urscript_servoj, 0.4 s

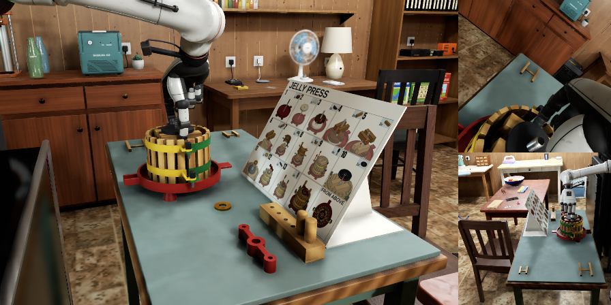R joints 19 39 65 3 106 -142, 677 -74 174, 0 2 -100, 10 100 2, 53, tips 21 16 177, 21 117 178, 9 64 89, -14 61 79, -31 60 72. Torso joints 400. Base. Camera 354 -974 414, 44 84 -31, 89 -46 0
servoj([0.3297, 0.6775, 1.1310, 0.0581, 1.8479, -2.4814])
rq_move(155)
set_thumb([0.021, 0.016, 0.177])
set_index([0.021, 0.117, 0.178])
set_middle([0.009, 0.064, 0.089])
set_ring([-0.014, 0.061, 0.079])
set_little([-0.031, 0.060, 0.072])
set_torso([0.400])
set_base([0.000, 0.000, 0.0000])

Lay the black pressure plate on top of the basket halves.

servoj([0.3298, 0.6648, 1.0774, 0.0205, 1.9230, -2.4786])
rq_move(140)
set_thumb([0.021, 0.009, 0.177])
set_index([0.021, 0.122, 0.178])
set_middle([0.009, 0.063, 0.097])
set_ring([-0.014, 0.057, 0.084])
set_little([-0.031, 0.060, 0.076])
set_base([0.000, 0.000, -0.0001])
